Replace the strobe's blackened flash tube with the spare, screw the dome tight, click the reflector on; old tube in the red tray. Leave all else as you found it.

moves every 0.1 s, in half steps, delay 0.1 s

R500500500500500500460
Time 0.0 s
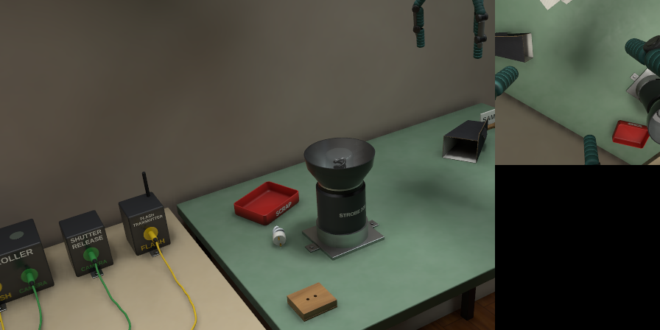C527 R600591547506599509520508402128e623504491

R493504498501510504460
R482508495501524510460
R462518493500550519460
R442528489496576528460
R428534485492594534460
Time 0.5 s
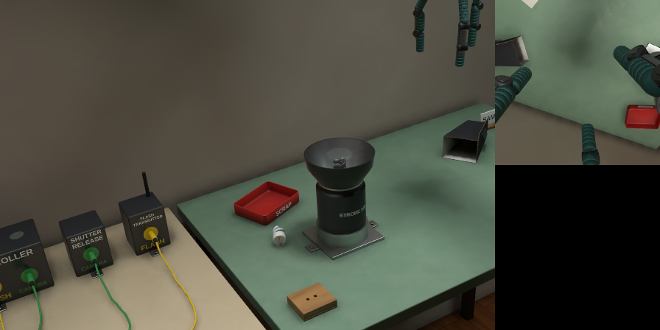C527 R594594546498600508492508401100e622504490

R423534482487600538460
R421534483481602540460
R422536485475604539460
R422538485468602539462
R419538484464600539500
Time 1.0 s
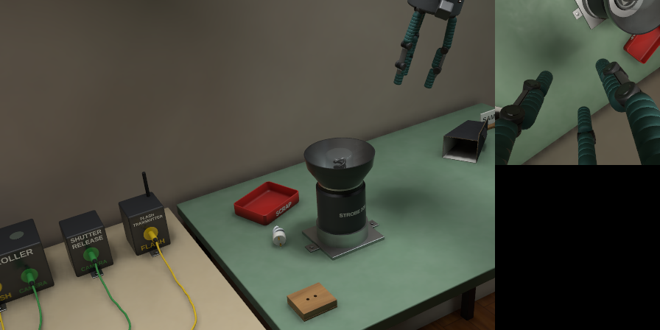C527 R573604542471596506417478449054e617505490

R419538484457598537500
R421538483453594536500
R422540487448590535500
R424540486446586534500
R436538491452568528500
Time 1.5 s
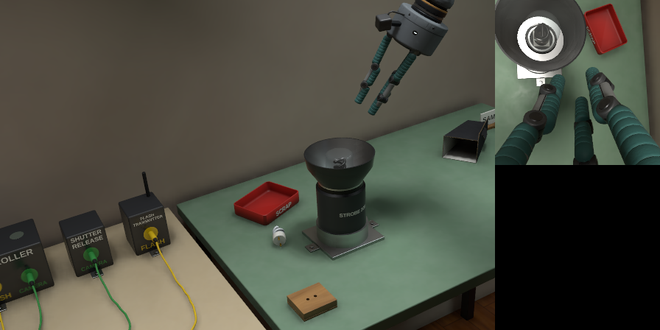C527 R552615538445584503425449543030e610509497

R454532494466546519500
R474518498483524512500
R491506499494510506500
hold
hold
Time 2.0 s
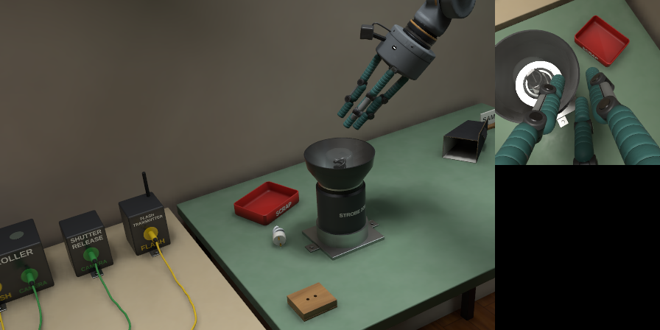C527 R544620536436577504449454573030e604515503

hold
hold
R494510500
R490522501
R484538503
R483546505
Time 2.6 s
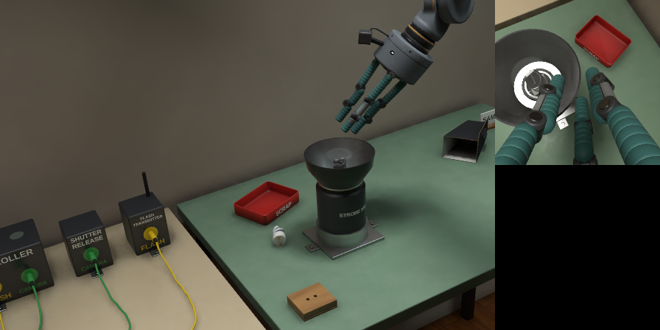C527 R542624536436577504449454573030e602516505

R485544505
R490534503502500499500
R494522502
R496512501
hold
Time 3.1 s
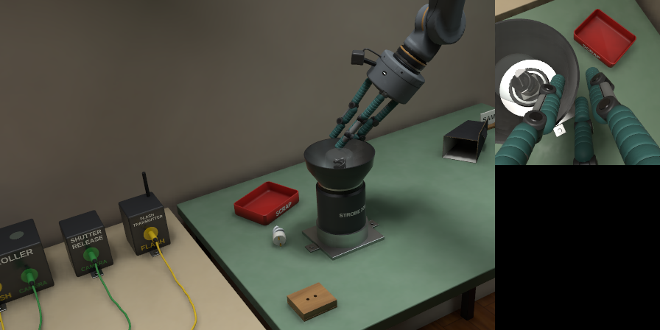C527 R539633537436577504449454573030e597523510

hold
R500500500
R499500498500500500470
hold
R500500500
hold
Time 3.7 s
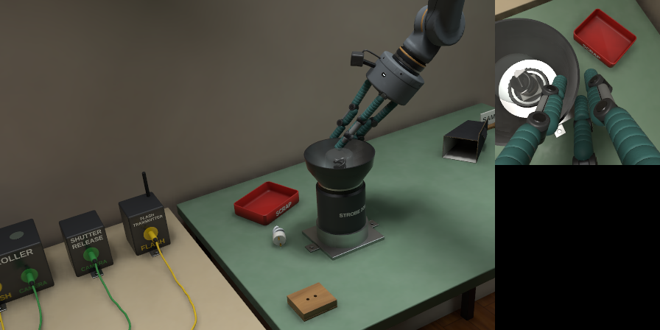C527 R539633537436577504449454572022e597524510

hold
hold
hold
hold
hold
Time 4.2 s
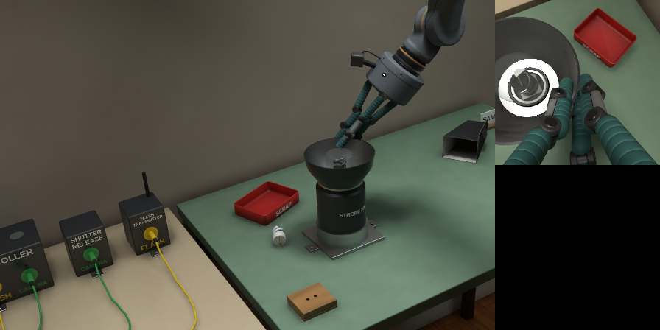C527 R539633537436577504448454572009e597524510

hold
hold
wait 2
R498496501
R498492501
R498482501
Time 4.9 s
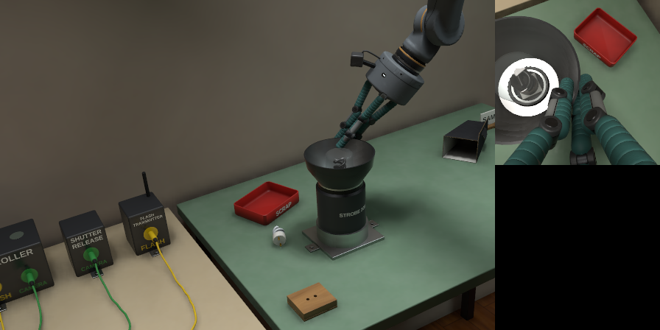C527 R539633537437577504448454572009e597524510

R498466501
R500444500
R500426500
R498416501
R500420506
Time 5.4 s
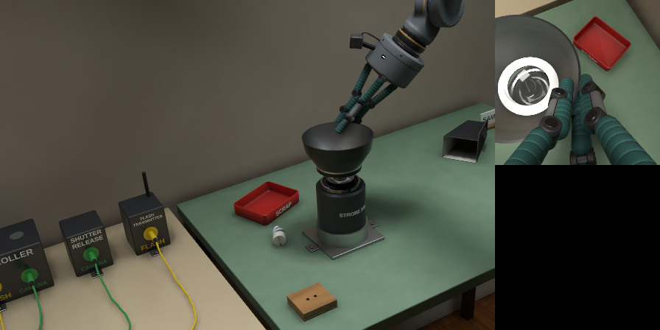C527 R539622537437577504448454572008e600517504

R505446542499502503500
R509482583498504501500
R512524610500504500500
R513554613500506500500
R512570605503506501500
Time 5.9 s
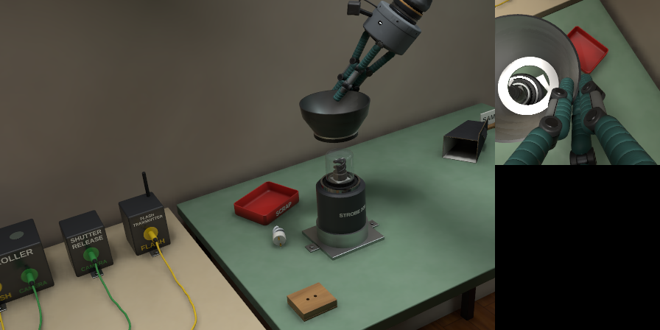C527 R540611549437577505450455574008e605516509

R512574599503506501500
R512580597503506501500
R511588595502506499500
R510594591502506499500
R509598581504506501500
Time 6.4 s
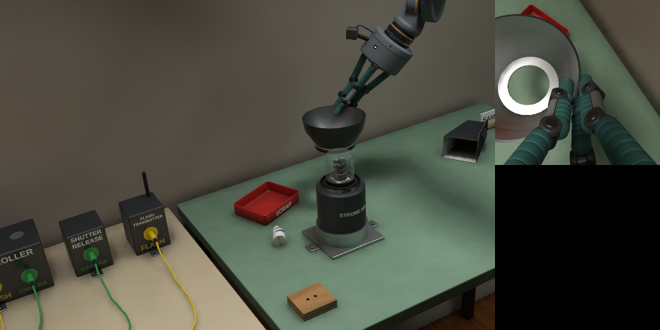C527 R543634579437578507453455576008e605537533

R508606567
R506608551503504501500
R503588529
R501560510
R500534500
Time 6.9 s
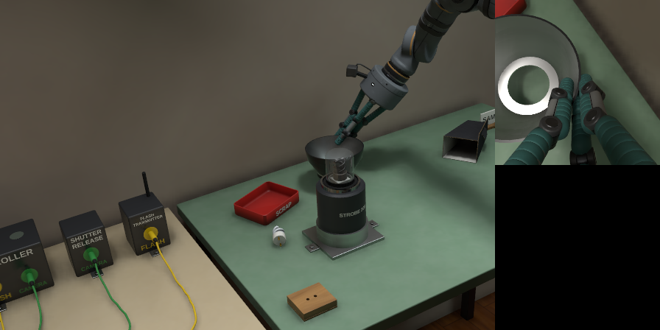C527 R545660595438578509455455577008e606564546

R499520498
R500512500
R500508500
hold
hold
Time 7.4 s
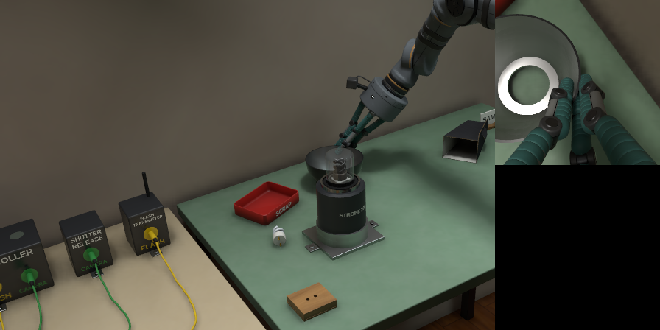C527 R545666595437577510456454577008e606569546

R499504498499500498517
hold
hold
hold
hold
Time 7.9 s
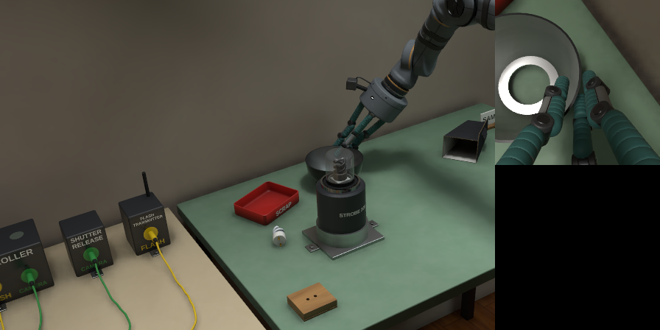C527 R545667595438578510455454577024e605569546

hold
hold
hold
R504488499
R508474498
R513454496
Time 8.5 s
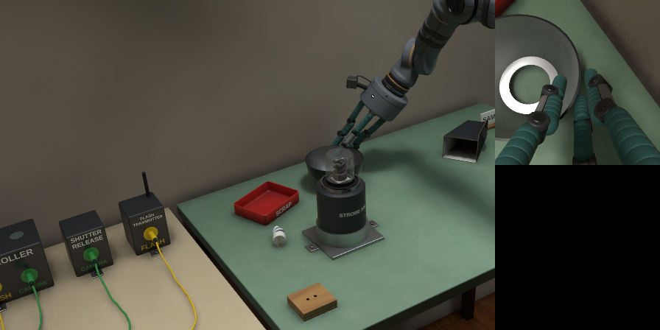C527 R546665595438578511456454577025e606568546

R513436489497502499540
R508420464490512495540
R497414436479524488540
R488420416471534482540
R483434407469540481534
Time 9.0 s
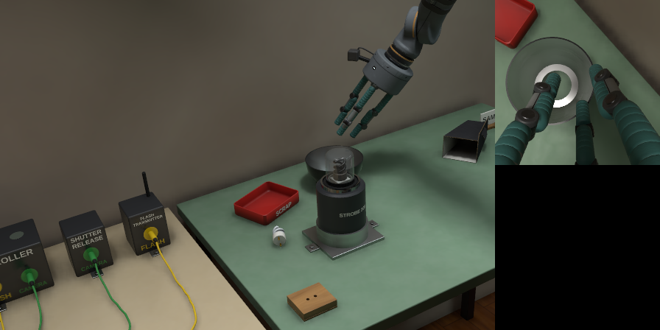C527 R547646586444582511464464586045e605548539

R481448407471540480500
R482454411472540479500
R483458413474542479500
R482462411476544478500
R479464408478546478500
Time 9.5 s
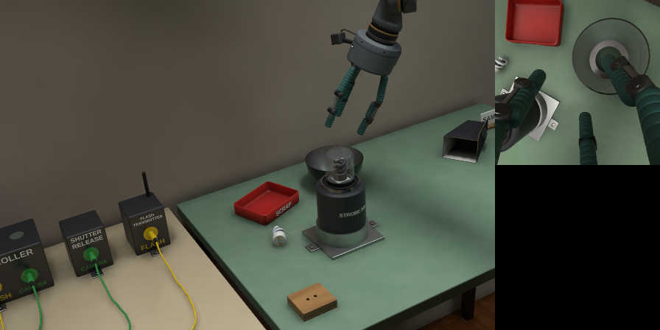C527 R543632562462592507496491600074e596528520

R478464402478548476500
R479466393479554473500
R478470390483558472500
R475478388487560471500
R478488396488556470500
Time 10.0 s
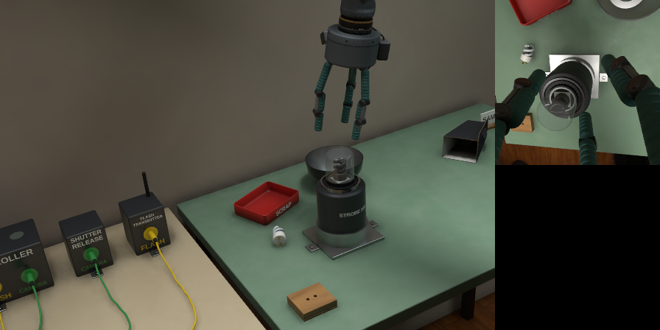C527 R537623534486599503543504590074e585521498

R485504425493540477500
R491518457496524487500
R497516484
hold
R500500500500500500500
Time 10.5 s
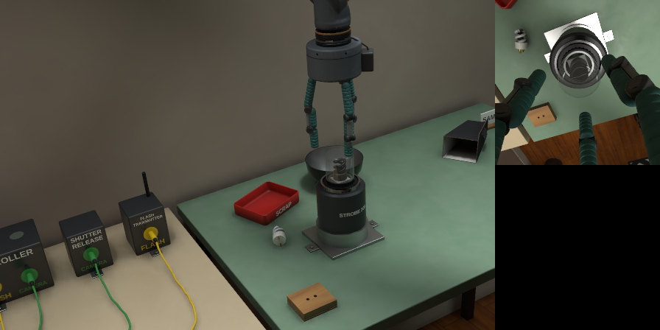C527 R534625520500600500566500575074e576523489

hold
hold
R500506500500508500500
R502514499500518500500
R502524499500524500500e488518487
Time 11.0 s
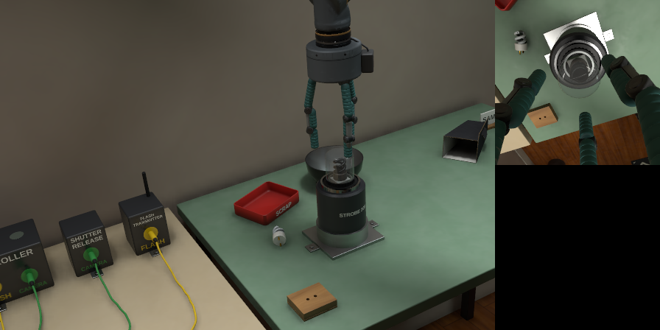C527 R534625520500600500569500572074e576523489

R500530500500524500500e483536472
R501536497500520500500e486546469
R503540497502512499500e490538480
R503538501e491528492
R501528504e495516497
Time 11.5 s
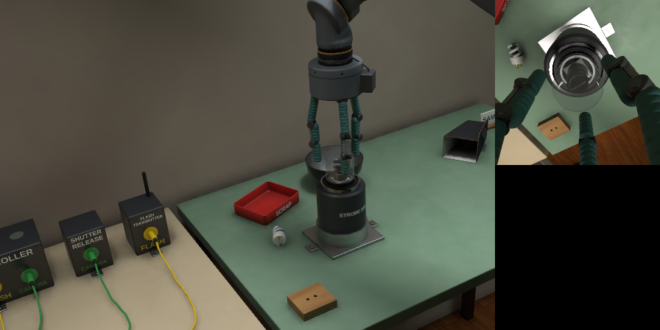C527 R535635520500600500580500560074e572532484

R499516503e497510499
hold
hold
R500500500500500500471
hold
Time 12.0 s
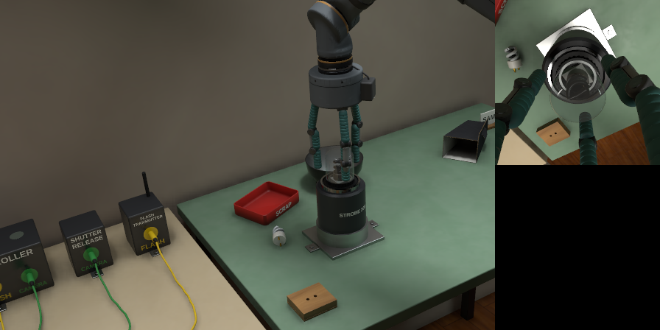C527 R535637520500600500580500560074e571535484

hold
hold
hold
hold
hold
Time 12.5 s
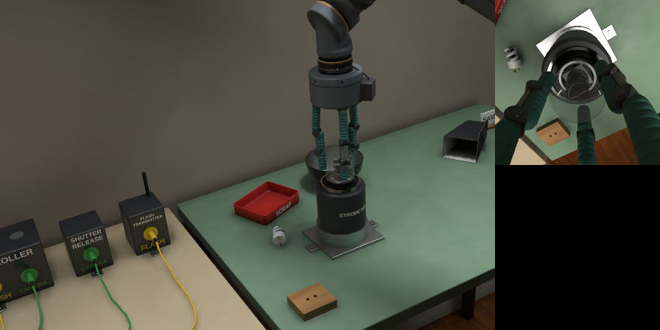C527 R535638520500600500580500560054e571535484

hold
hold
hold
hold
hold
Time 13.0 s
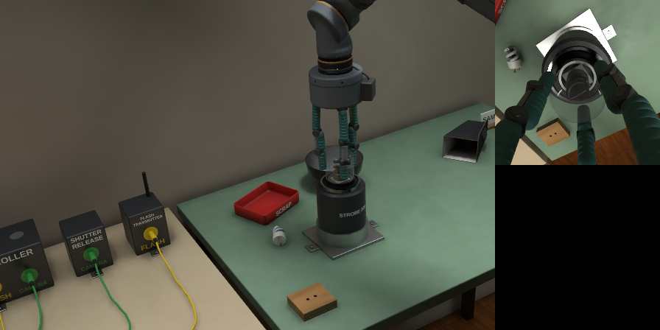C527 R535638520500600500580500560053e571535484

R500500500500468500500
R500500500500432500500
R500500500500408500500
R500500500500394500500
R500500500500388500500
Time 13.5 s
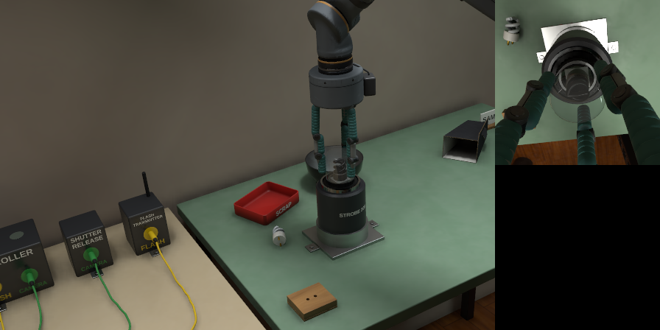C527 R535638520500600500540500592053e571533485

R500500500500388500500
R500500500500388500500
R500500500500388500500
R500500500500388500500
R500500500500388500500
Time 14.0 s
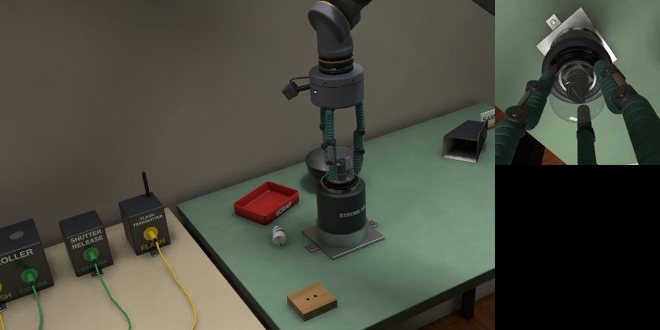C527 R535637520500600500440500580053e571531487

R500500500500388500500
R500500500500388500500
R500500500500388500500
R500500500500388500500
R499500498500388500500
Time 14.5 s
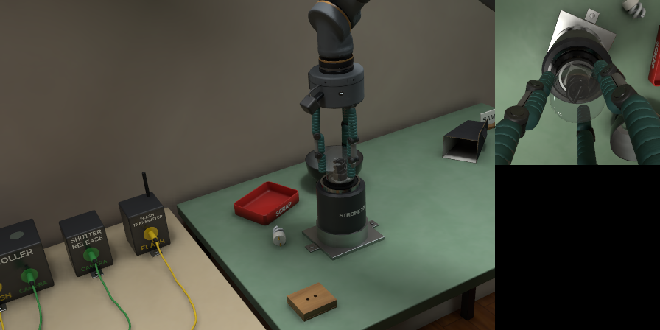C527 R535637521500600500401500488053e572529490

R499500498500388500500e499498503
R499500498500388500500
R499500498500388500500
R499500498500388500500
R499500498500388500500
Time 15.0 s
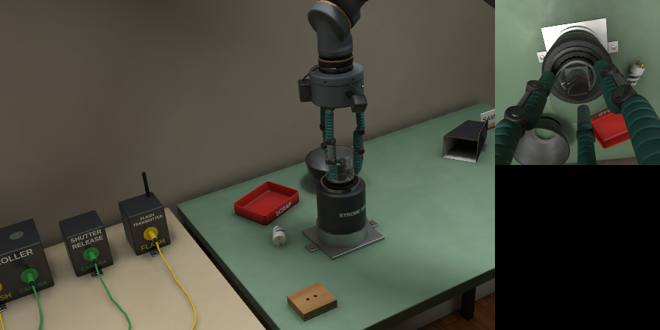C527 R535637521500600500451500413053e572528492

R499500498500388500500
R499500498500388500500
R499500498500388500500
R501500497500388500500
R501500497500388500500
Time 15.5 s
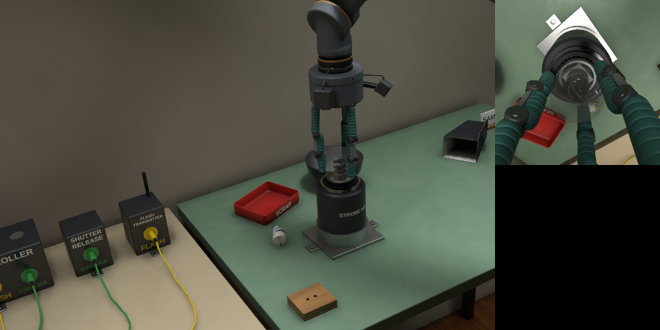C527 R535637521500600500559500420053e573527494

R501500497500388500500
R502500499500388500500
R502500499500388500500
R502500499500388500500
R502500499500394500500
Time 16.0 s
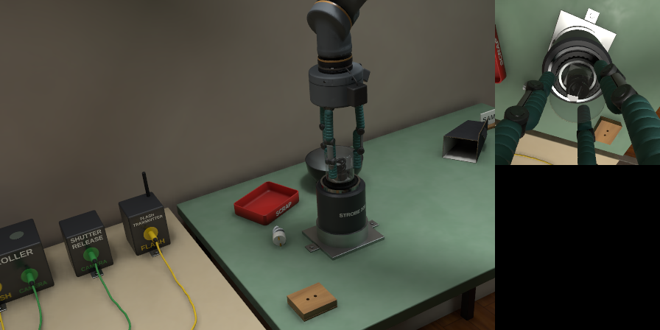C527 R535637520500600500599500511053e575527497

R502500499500414500500
R502500499500440500500
R502500499500468500500
hold
hold
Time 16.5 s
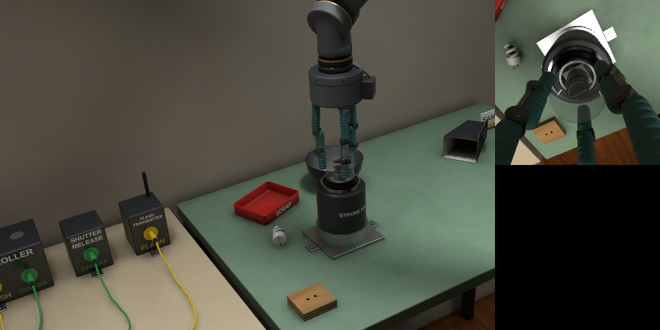C527 R535637520500600500577500564053e576527498

R500500500500502500515
hold
hold
hold
hold
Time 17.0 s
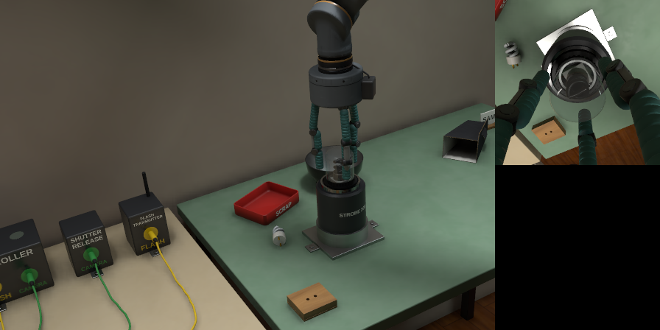C527 R535637520500600500577500564066e576527498

hold
R500500500500506500500
R500500500500532500500
R500500500500564500500e495496491
R500500500500590500500
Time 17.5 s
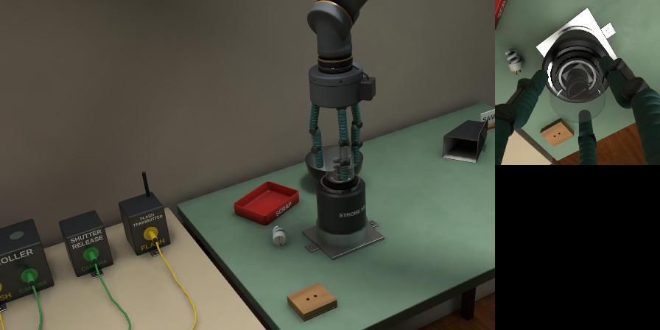C527 R535637521500600500586500551069e576527498

R499500498500604500500
R500500500500610500500
R501500502500612500500
R500500500500612500500
R499500498500610500500
